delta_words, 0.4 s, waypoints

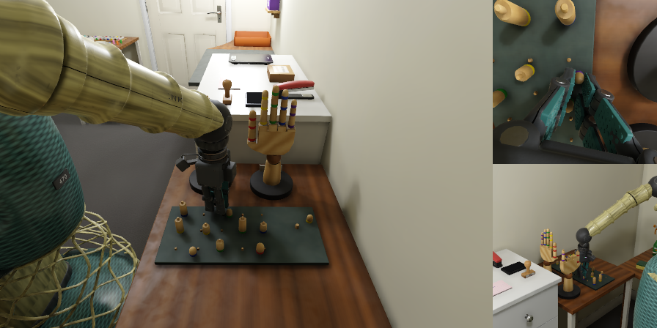R -65 461 466, 1 100 0, 29 0 96, 12. Base. Camera 506, 1 58 81, 100 -2 0

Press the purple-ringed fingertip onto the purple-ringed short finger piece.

R left 5 up 161 away 14 cw 11 close 12 B500500500
